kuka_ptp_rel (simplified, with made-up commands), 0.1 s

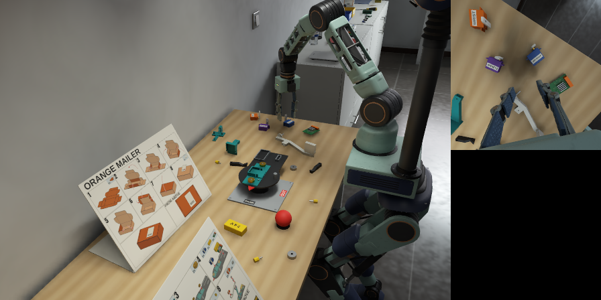R joints 17 36 -24 100 18 49 -3, 441 -287 94, -1 1 -100, -72 -70 0, 56. Torso joints 287. Base. Camera -34 1289 865, 39 -77 -50, -90 -43 -4

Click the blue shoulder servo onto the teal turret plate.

PTP_REL {A1 2.60, A2 1.87, A3 1.34, A4 -3.04, A5 -0.91, A6 0.87, A7 -5.48}
